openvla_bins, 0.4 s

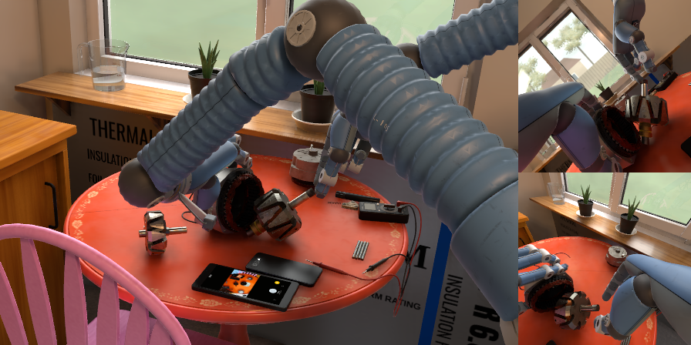R 131 19 1339, -40 89 23, 6 -23 97, 23, tips 26 40 198, 28 109 200, 11 70 119, -18 65 106. L -75 43 1372, 11 48 87, -44 81 -39, 127, tips 27 -3 198, 37 -163 200, 7 -151 199, -22 -151 194. Camera 671, 5 -92 -39

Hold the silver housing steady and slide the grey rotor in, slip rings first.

112 139 131 129 127 129 20 128 134 128 129 120 128 128 128 128 128 128 128 128 128 128 128 128 128 187 128 128 128 128 128 128 128 128 128 128 128 128
